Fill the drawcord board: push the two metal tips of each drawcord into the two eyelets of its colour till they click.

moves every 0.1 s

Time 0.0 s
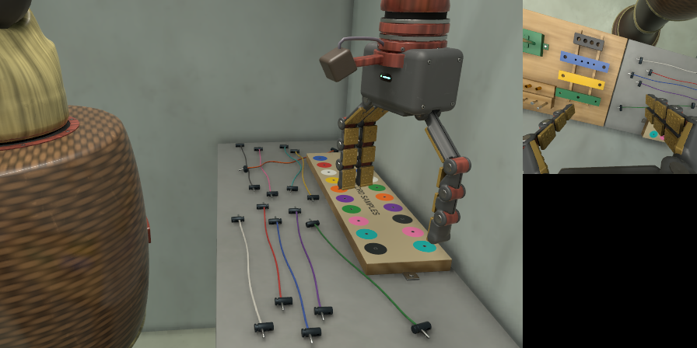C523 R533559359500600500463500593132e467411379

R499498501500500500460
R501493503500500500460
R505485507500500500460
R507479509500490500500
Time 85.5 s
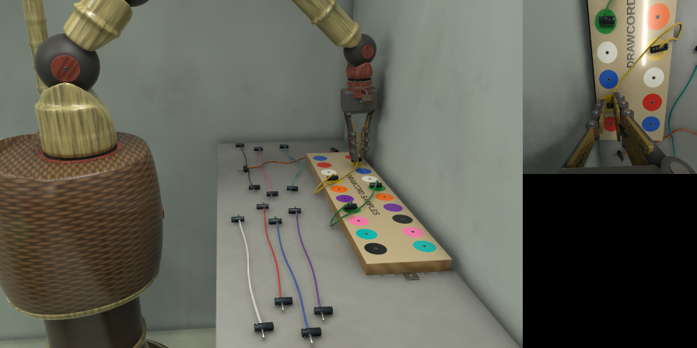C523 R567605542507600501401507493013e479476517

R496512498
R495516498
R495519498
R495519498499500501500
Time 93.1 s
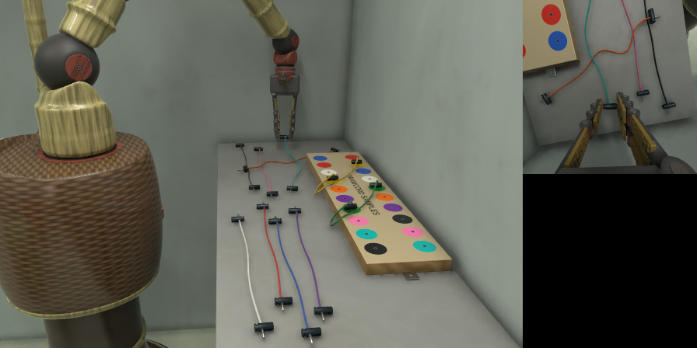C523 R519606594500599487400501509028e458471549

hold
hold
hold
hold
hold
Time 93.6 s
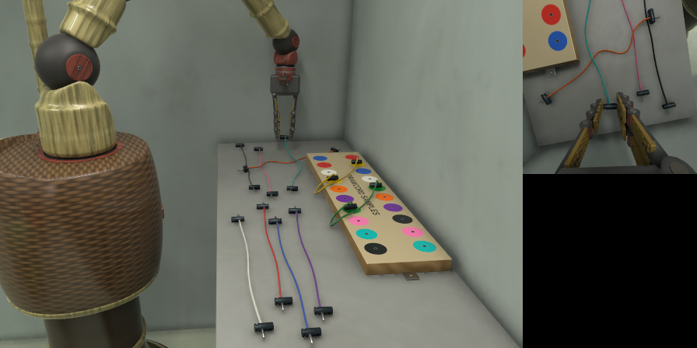C523 R519606594500599486400501509028e458471549

R499497499
hold
hold
hold
R499488495
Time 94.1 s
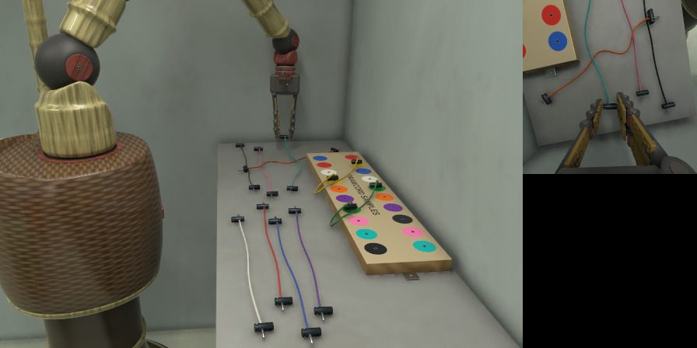C523 R519605595499599486400501509028e458471549

R500475490
R501456480500498500500
R501447469500496500500
R504449455500494500500
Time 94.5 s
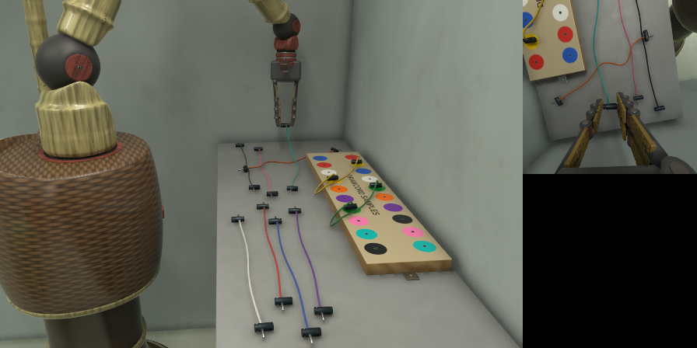C523 R519591588500599486400501506028e453461542

R506460443499493501500
R508474434497492501500
R510482432494491500500
R509489430492491500500
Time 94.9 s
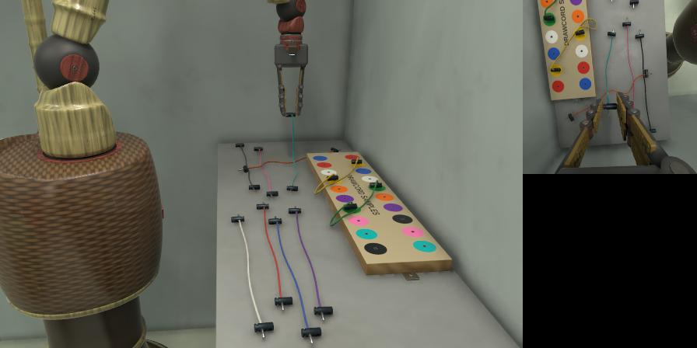C523 R522579563502599484400501496028e448451528

R509491430490491499500
R509494429489491499500
R509495430488491498500
R509497430488492498500
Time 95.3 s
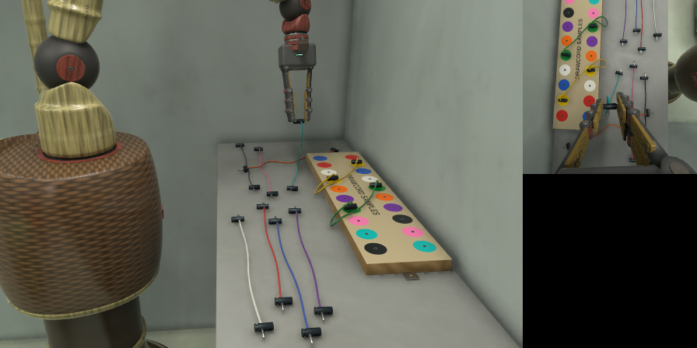C523 R525577536505596472401501483028e446447518

R509498430488493497500
R509499429487495497500
R510500430486497497500
R511501431486498497500
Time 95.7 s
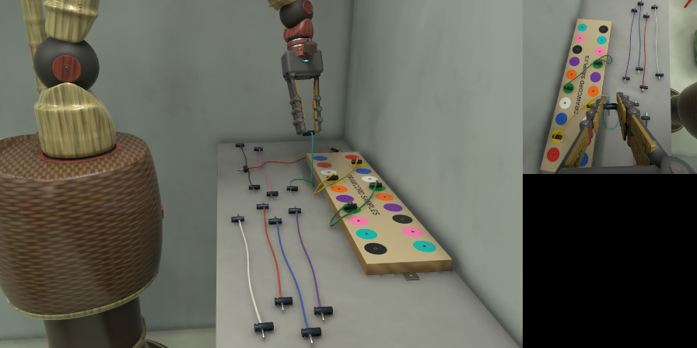C523 R529577508511590457403500476028e446446511

R511503431487499496500
R512504431487500496500
R512506431487500496500
R514508432488500496500
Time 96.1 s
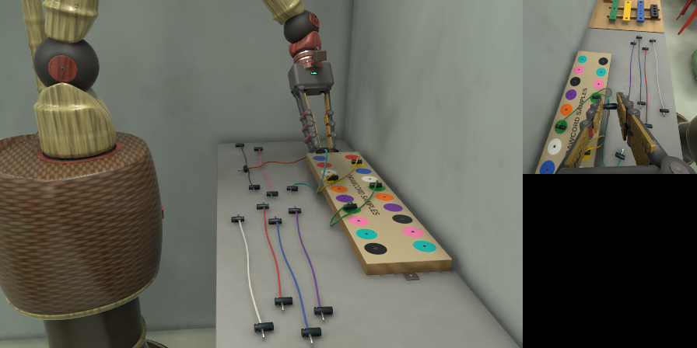C523 R533579480515581443403500476028e450449505

R516512433488500497500
R520518437489500497500
R524525441489500497500
R527532450490500497500
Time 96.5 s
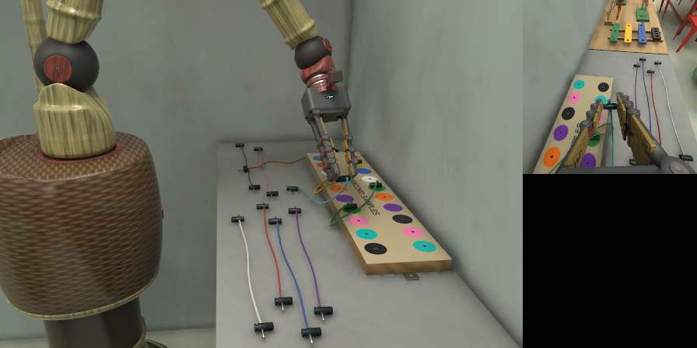C523 R541586455517571432403500476028e461457497

R527536459492499497500
R522534472494499497500
R515527483
R508518494
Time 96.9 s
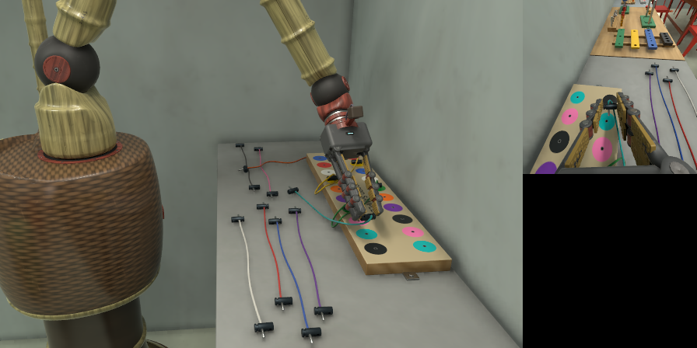C523 R550599442518565426403500476028e473471493

R504512499
R502506501
hold
Re509501502
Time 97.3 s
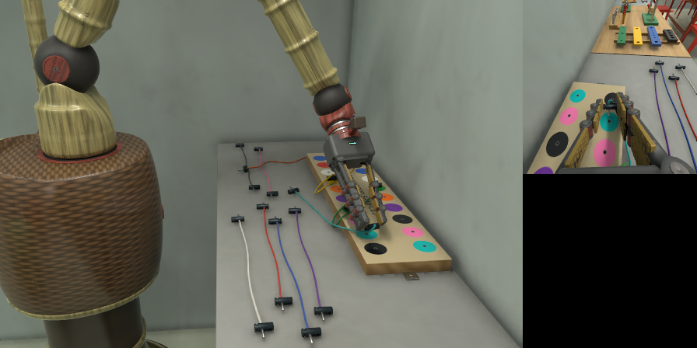C523 R551603441519564426403501476028e476474492

hold
hold
hold
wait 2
R499498502
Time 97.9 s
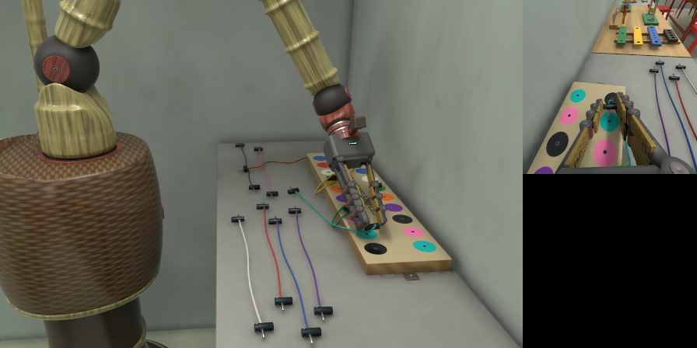C523 R551603441519564426403501476028e476473492

R499498503
hold
hold
hold
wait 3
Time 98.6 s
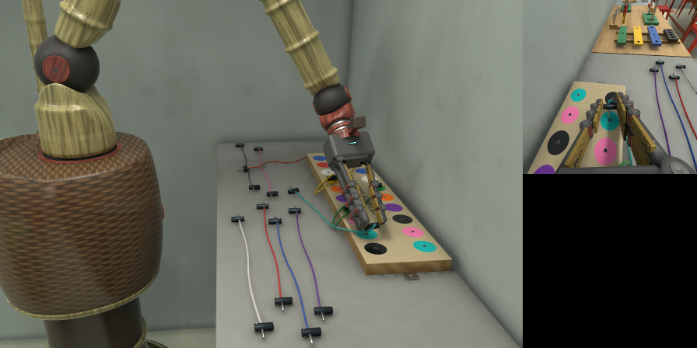C523 R551603442519565426403501476028e476473493

R497498504
R496499507
R496500507499500500500
R497502504
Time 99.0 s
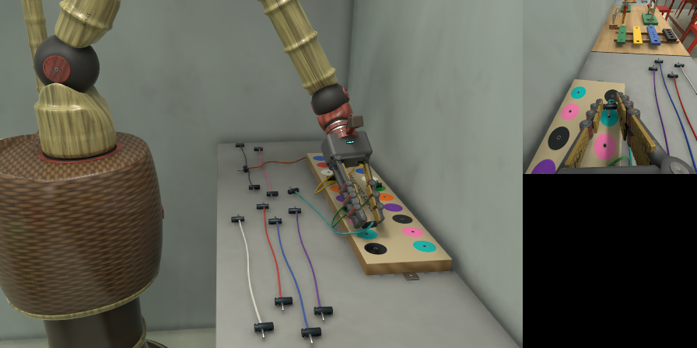C523 R551603444519564426403500476028e476473494

R498504501
R499504500
R499503500
R499502500
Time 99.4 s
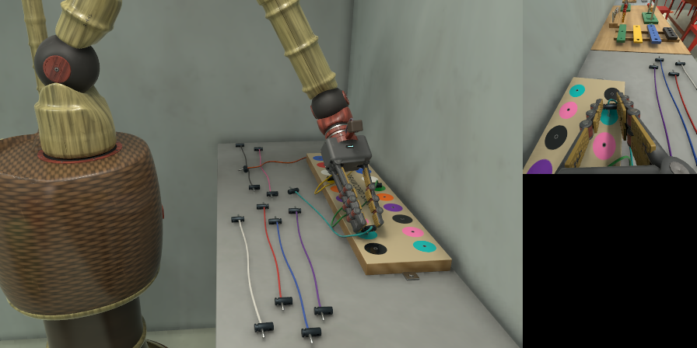C523 R551605444519564425403500476028e477475494

hold
hold
hold
R499499502503500500500
R498499503506500501500
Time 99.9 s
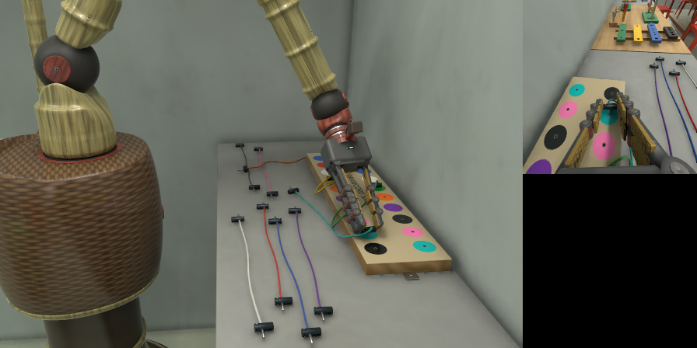C523 R551606444519565426403501476028e477475494

R498499503509500503500
R497500503513500504497
R497501503516500504500
R497501503519500505500
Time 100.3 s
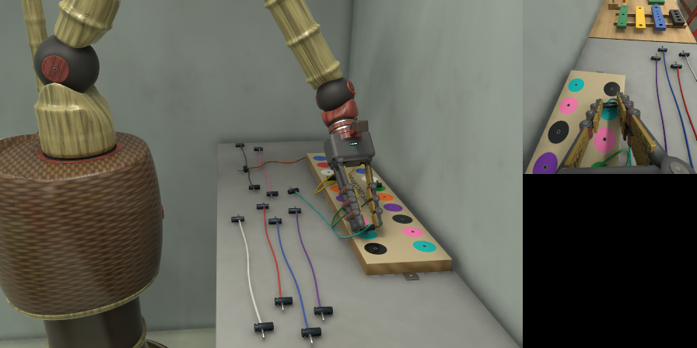C523 R550606445516577438403500476029e475470490

R498500501521500506500
R499500498523500506500
R499500497523500506500
R500500497523500506500
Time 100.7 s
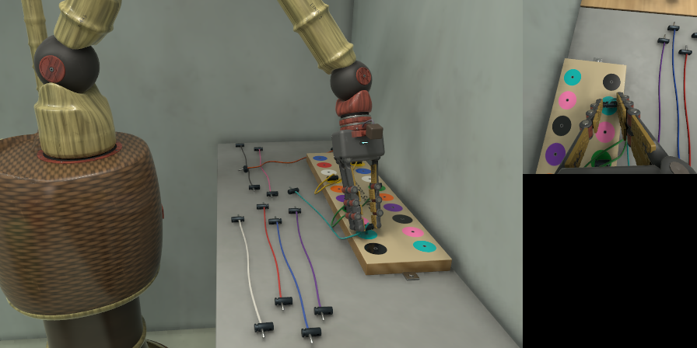C523 R550607444509593464403500476028e474465480

R500501497523500506500
R499502498522500505490
R499503499518500504490
R499504501513500503490
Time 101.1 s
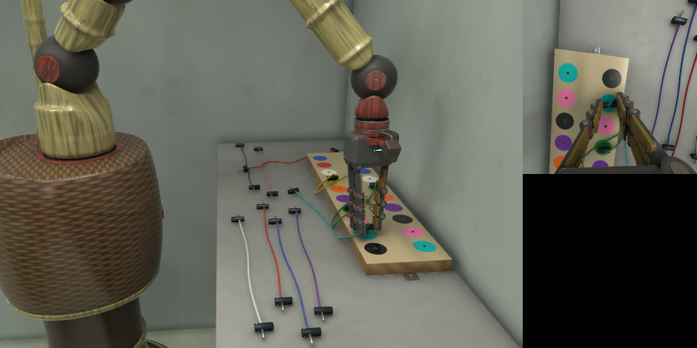C523 R551607443502600494403500476028e475467469

R498505502507500502500
R497506502
R497507502
R497507501
